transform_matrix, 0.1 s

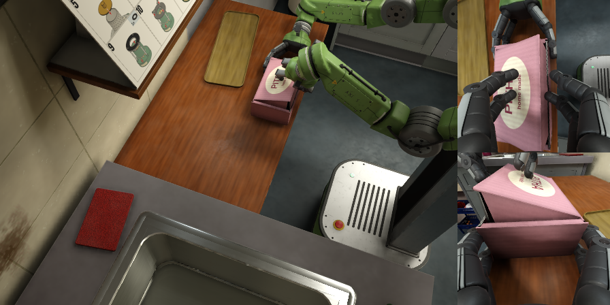R 506 -47 848, 0 95 -31, 100 0 0, 123, tips 19 -71 147, 18 68 147, -18 67 148, -18 -68 148. L 461 32 921, 23 -50 -83, -96 0 -27, 44, tips 18 30 147, 18 -30 147, -18 -35 148, -18 25 145. Base. Camera 342 874 1831, 19 -49 -85, -93 -37 0
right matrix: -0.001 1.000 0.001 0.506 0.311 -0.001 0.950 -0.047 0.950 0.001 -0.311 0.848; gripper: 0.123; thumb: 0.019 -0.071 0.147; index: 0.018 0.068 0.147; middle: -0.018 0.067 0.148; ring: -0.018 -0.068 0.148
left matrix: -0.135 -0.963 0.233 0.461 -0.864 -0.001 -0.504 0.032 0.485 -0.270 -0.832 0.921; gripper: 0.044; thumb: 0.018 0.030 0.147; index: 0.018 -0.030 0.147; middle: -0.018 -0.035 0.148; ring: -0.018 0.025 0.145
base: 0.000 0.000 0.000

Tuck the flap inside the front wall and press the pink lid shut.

right matrix: -0.001 1.000 0.005 0.507 0.311 -0.004 0.950 -0.046 0.950 0.002 -0.311 0.848; gripper: 0.106; thumb: 0.019 -0.067 0.148; index: 0.018 0.064 0.148; middle: -0.018 0.065 0.149; ring: -0.018 -0.066 0.148
left matrix: -0.114 -0.977 0.179 0.454 -0.865 0.009 -0.501 0.032 0.488 -0.212 -0.847 0.912; middle: -0.018 -0.020 0.145; ring: -0.018 0.028 0.146
